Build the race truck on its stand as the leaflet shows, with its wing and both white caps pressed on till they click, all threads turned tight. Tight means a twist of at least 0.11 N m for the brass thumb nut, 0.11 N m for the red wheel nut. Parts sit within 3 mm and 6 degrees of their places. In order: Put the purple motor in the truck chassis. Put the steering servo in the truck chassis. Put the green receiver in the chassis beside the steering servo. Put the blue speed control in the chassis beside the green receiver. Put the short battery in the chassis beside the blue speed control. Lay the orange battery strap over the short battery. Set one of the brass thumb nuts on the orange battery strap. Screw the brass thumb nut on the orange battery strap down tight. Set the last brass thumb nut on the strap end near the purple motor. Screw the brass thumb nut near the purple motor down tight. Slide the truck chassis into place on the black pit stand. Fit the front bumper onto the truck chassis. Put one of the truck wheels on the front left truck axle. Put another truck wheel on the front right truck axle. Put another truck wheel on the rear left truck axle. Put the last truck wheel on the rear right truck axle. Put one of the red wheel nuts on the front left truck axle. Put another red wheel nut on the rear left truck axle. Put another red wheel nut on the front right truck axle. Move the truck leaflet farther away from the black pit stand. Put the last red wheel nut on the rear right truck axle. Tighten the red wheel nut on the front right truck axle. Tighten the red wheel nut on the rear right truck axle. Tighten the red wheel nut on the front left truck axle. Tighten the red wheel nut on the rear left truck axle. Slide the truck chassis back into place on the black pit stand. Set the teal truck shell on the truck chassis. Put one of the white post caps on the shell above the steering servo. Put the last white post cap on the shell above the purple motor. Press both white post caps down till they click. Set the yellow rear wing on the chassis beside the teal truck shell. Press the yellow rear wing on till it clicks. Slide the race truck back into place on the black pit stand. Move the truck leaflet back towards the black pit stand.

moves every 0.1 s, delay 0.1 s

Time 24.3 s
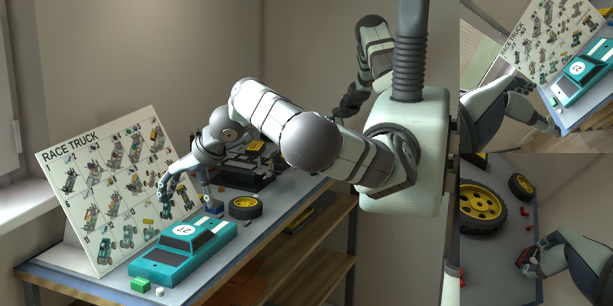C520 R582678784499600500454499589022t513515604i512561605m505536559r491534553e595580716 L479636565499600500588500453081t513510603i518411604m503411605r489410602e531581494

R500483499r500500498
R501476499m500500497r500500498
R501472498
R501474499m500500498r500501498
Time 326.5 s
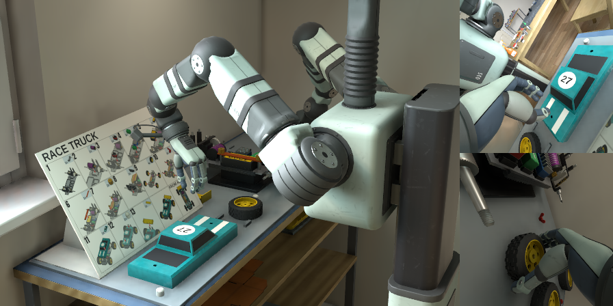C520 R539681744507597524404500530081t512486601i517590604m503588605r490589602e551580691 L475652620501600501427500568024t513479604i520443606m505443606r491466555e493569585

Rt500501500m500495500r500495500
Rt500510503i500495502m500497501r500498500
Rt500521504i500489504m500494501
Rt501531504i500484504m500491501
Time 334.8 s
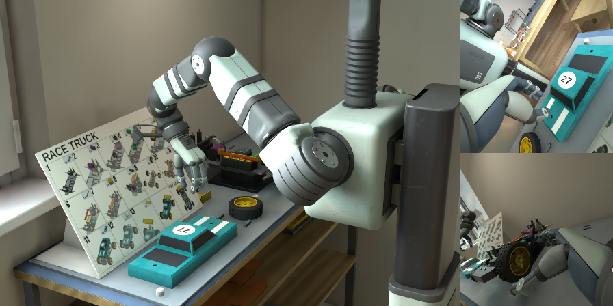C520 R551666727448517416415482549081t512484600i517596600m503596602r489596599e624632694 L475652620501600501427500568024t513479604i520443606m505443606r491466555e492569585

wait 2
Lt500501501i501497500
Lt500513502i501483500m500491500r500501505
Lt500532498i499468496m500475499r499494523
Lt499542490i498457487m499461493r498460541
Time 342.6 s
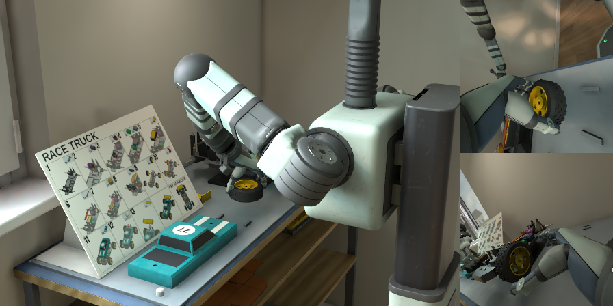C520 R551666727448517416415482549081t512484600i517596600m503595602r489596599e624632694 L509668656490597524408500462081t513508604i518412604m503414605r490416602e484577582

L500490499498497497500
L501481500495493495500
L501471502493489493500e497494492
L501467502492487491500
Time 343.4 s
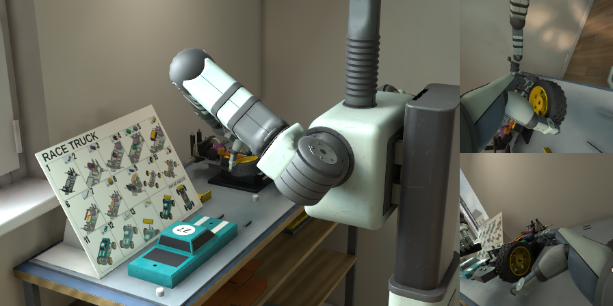C520 R551666727448517416415482549081t512484600i517596600m503595602r489596599e624632694 L509650657507600504423508437081t513508604i518412604m503414605r490416602e482573576

L501488502491486490500
L501492502491486490500
L500494501491486490500
L501497501491487490500
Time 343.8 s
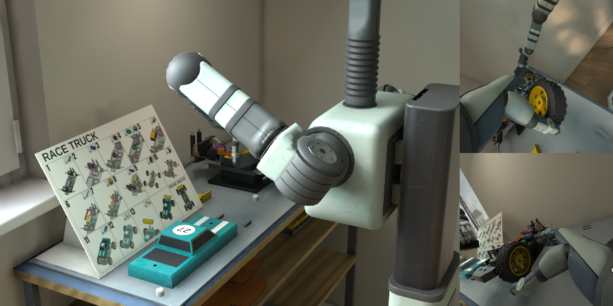C520 R551666727448517416415482549081t512484600i517596600m503595602r489596599e624632694 L510646658522597493439508421081t513508604i518412604m503414605r490416602e480575576

L501497502491487490500
L500498501490487490500
L500497501490486490500
L500498501490487490500
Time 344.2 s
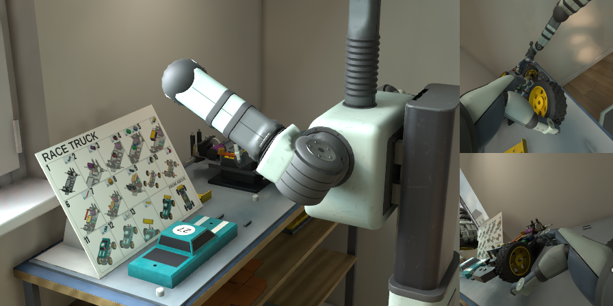C520 R551666727448517416415482549081t512484600i517596600m503595602r489596599e624632694 L511645659538591485456504410081t513508604i518412604m503414605r490416602e478579576

L501498501490487490500
L501498500490487490500
L500498500489487490500
L500498500489487490500
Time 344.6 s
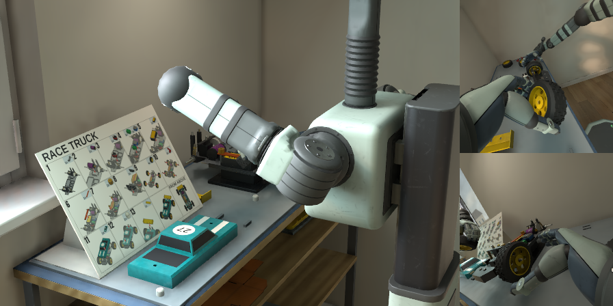C520 R551666727448517416415482549081t512484600i517596600m503595602r489596599e624632694 L511644660554582481474495404081t513508604i518412604m503414605r490416602e476583575

L500499500489487490500
L500499500490487490500
L500498500490488490500
L500498500490488490500
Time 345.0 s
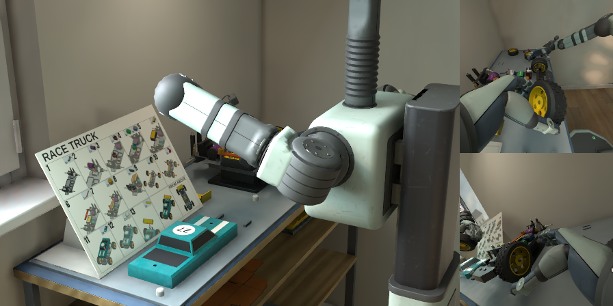C520 R551666727448517416415482549081t512484600i517596600m503595602r489596599e624632694 L511644660569570480490482402081t513508604i518412604m503414605r490416602e474586575

L501498500489487490500
L501500499489487490500t501475503i498514503m501513501
L501500499489488490500
L501500499489488490500
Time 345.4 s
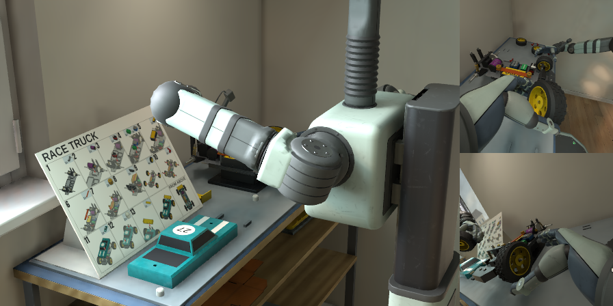C520 R551666727448517416415482549081t512484600i517596600m503595602r489596599e624632694 L512643661581556484504467406081t513508604i517412604m503414605r490416602e472590574

L500500500489488490500
L501501500489488490500
L501501499488489490500
L501501499488489490500
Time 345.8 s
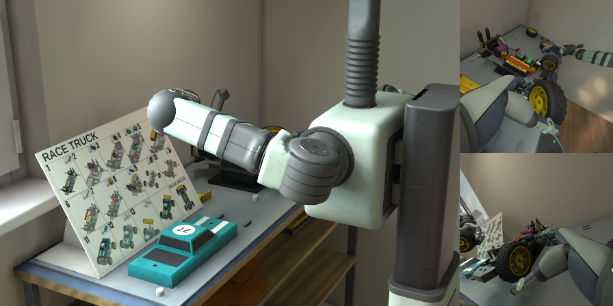C520 R551666727448517416415482549081t512484600i517596600m503595602r489596599e624632694 L513643661591541490513451414081t513508604i517412604m503414605r490416602e470593573

L501502499488488490500
L501502499488488490500
L501502498488489490500e497513499
L502502499488489490500
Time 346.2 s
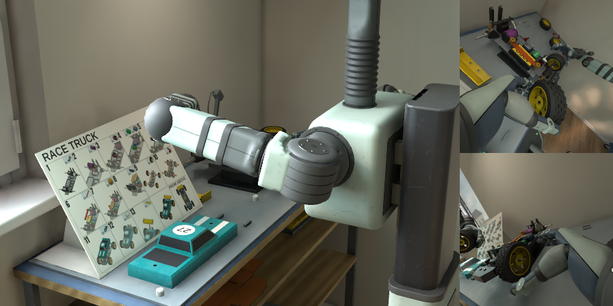C520 R551666727448517416415482549081t512484600i517596600m503595602r489596599e624632694 L513644662596527500518434427081t513508604i517412604m503414605r490416602e469597572

L502502499488488490500
L502501499489489490500
L501502498488489490500
L502501498488489490500
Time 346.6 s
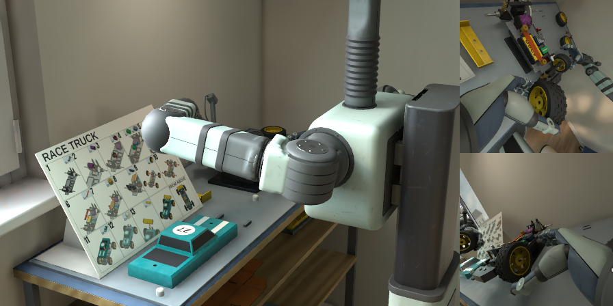C520 R551666727448517416415482549081t512484600i517596600m503595602r489596599e624632694 L513644662598513513518420443081t513508604i517412604m503414605r490416602e467602570

L502501499488489490500
L502501499488489490500
L502502499487489490500
L502501499487490490500
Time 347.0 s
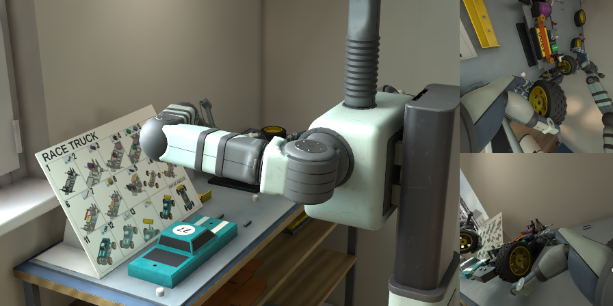C520 R551666727448517416415482549081t512484600i517596600m503595602r489596599e624632694 L514645663596503527514409461081t513508604i517412604m503414605r490416602e466606569

L502501499487490490500
L502501498487490490500
L503501498487489490500
L503501498488489490500
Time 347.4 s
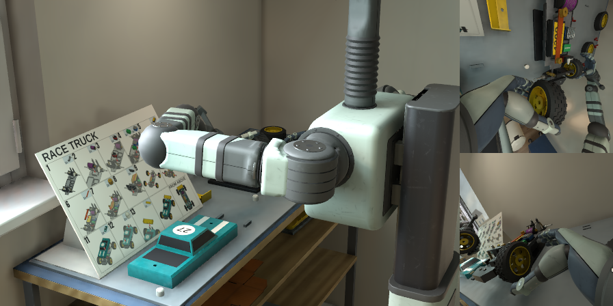C520 R551666727448517416415482549081t512484600i517596600m503595602r489596599e624632694 L515645663591495542504402481081t513508604i517412604m503414605r490416602e466609568

L502501499488490490500
L502503499487490490500
L503505499487490490500
L503508499487490489500
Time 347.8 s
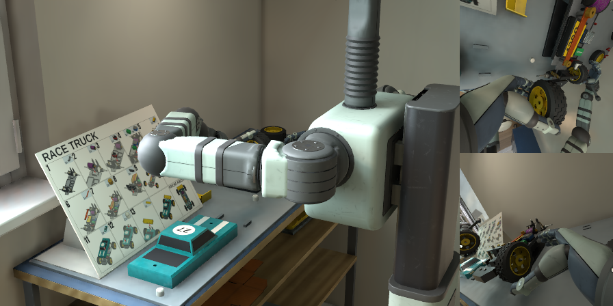C520 R551666727448517416415482549081t512484600i517596600m503595602r489596599e624632694 L515647664582492556491400499081t513508604i517412604m503414606r490416602e465613567

L503513500488490490500
L503520500487489490500
L504527501489491491500
L505532502491493493500e506526506
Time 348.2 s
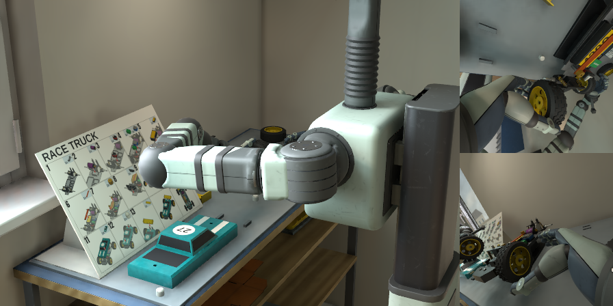C520 R551666727448517416415482549081t512484600i517596600m503595602r489596599e624632694 L516655665572491569476404514081t513508604i517412604m503414606r490416602e466620568

L504532503494496496500
L504528504498498498500
L503521503
L502515501
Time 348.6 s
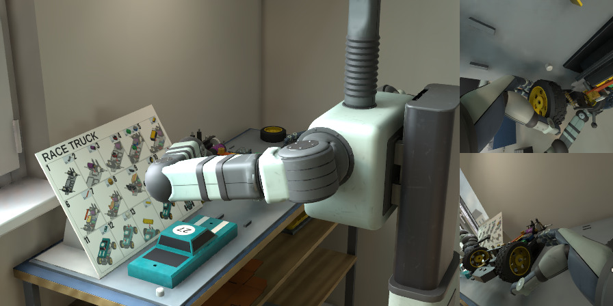C520 R551666727448517416415482549081t512484600i517596600m503595602r489596599e624632694 L517667667569492572471406517081t513508604i517412604m503414606r490416602e468628570

L502508500
hold
hold
Lt500475503i500514504m500513501
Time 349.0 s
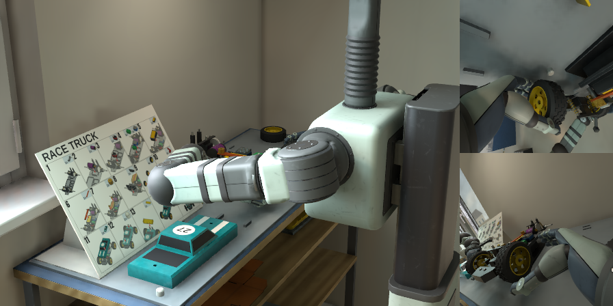C520 R551666727448517416415482549081t512484600i517596600m503595602r489596599e624632694 L518669668569492572471406517081t513508604i517412604m503414606r490416602e469629571

hold
L499498500
L499498501501501499500
L502499503
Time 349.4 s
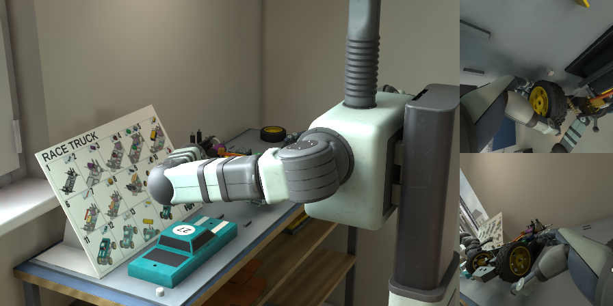C520 R551666727448517416415482549081t512484600i517596600m503595602r489596599e624632694 L517669668569491572471406517081t513509604i518411604m503415606r490416602e469629571

L504500505
L504499504
hold
hold
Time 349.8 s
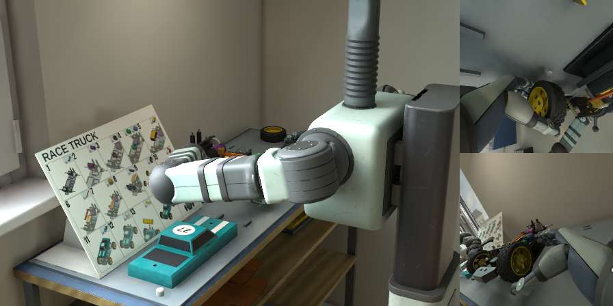C520 R551666727448518416415482549081t512484600i517596600m503595602r489596599e624632694 L518669669570491571470406517081t512509603i518411604m503415606r490416602e470629572

L500498497
L497497492
L497498492
hold
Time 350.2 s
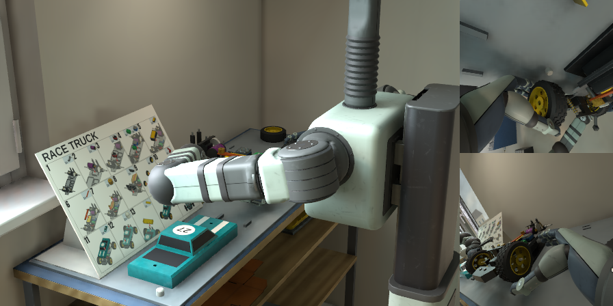C520 R552666727448517416415482549081t512484600i517596600m503595602r489596599e624632694 L517669667570491571470406517081t512509603i518411604m503415606r490416602e469629570

hold
hold
L501500499499498501500
L501500499498496501500
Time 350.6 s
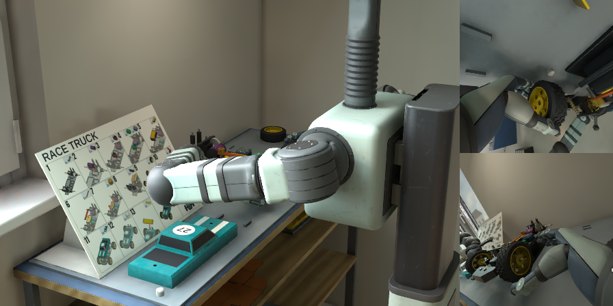C520 R551666727448517416415482549081t512484600i517596600m503595602r489596599e624632694 L517669667569491572471406517081t512509603i518411604m503415606r490416602e469629570

L502500501498496501500
L503500503
L504499505
L504499504
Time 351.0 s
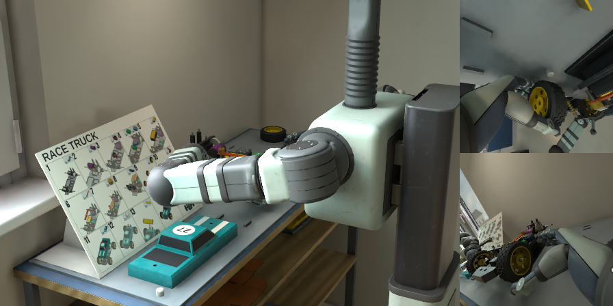C520 R551666727448517416415482549081t512484600i517596600m503595602r489596599e624632694 L518669669567493574471406518081t512509603i518411604m503415606r490416602e469629571

L502499502
L502499501
Lt502474503i498515503m501511500
L502498500
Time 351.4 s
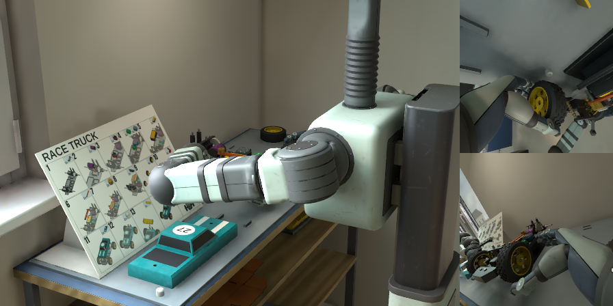C520 R551666727448517416415482549081t512484600i517596600m503595602r489596599e624632694 L518669669567493574471406518081t512509603i518411604m503415606r490416602e470629572

L501498500
L499498499
L499499499
hold
